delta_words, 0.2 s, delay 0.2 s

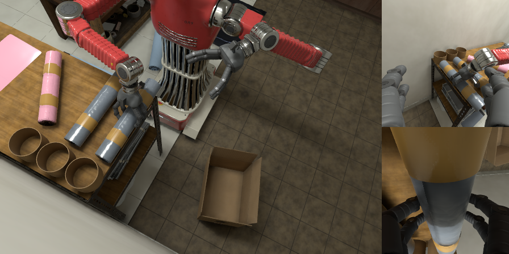R -182 1014 477, -9 93 -37, 89 -9 -45, 62, tips 19 -39 146, 18 38 146, -18 40 146, -18 -40 146. L 84 739 507, -83 33 -46, -51 -9 86, 126, tips 18 74 147, 18 -74 147, -18 -74 147, -18 74 147. Camera 1851, 6 91 40, 100 -7 0

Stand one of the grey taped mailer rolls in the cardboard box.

R right 1 up 14 tipaway 0 close 15t500535489i500449479m500448479r500550480 L right 5 up 2 away 2 tipright 1 close 7t500493500i500508500m500508500r500492500
